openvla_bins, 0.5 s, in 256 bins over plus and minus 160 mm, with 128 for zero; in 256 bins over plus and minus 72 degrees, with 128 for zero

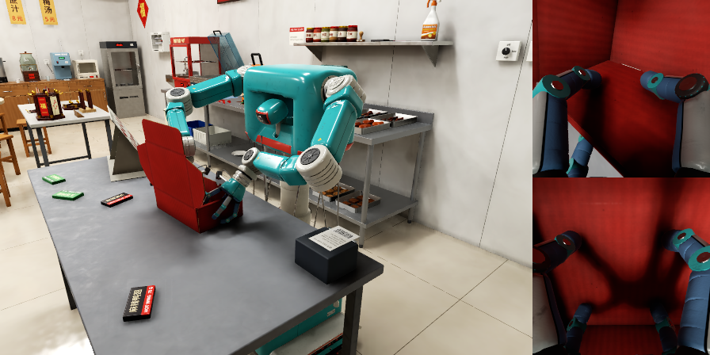R -274 97 1262, 1 94 35, -2 35 -94, 93, tips 0 -53 123, 54 0 123, 0 53 123, -54 0 123. L -164 116 1129, -61 79 -8, -19 -5 98, 50, tips 0 32 123, 33 0 124, 0 -32 123, -32 0 123. Base. Camera 547, -1 -94 -35

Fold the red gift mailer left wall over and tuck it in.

128 129 128 128 128 128 189 128 128 128 128 128 128 128 128 128 129 128 128 129 130 128 127 128 128 91 128 128 128 123 128 128 128 132 128 132 128 128 128 128 128
